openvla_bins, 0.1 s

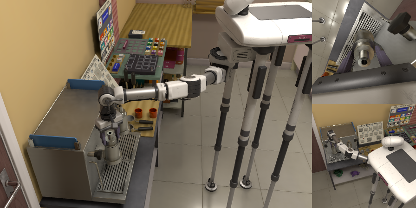R -201 153 1363, 0 82 57, -79 35 -51, 59. Base. Camera 1211, 0 -82 -57

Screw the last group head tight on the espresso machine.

128 128 128 128 128 128 57 128 128 128
